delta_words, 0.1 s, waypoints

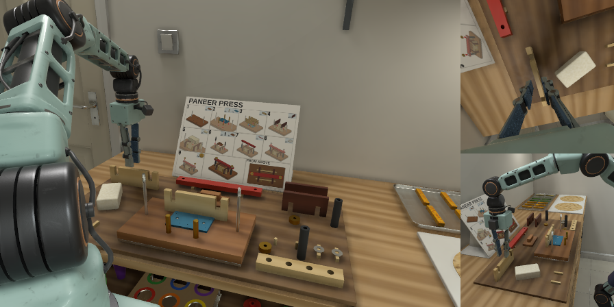R -299 359 883, 0 100 0, -26 0 -97, 24. Base. Camera 466, 1 35 94, 100 -3 0

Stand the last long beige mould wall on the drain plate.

R right 1 down 19 near 1 tipaway 0 B500500500
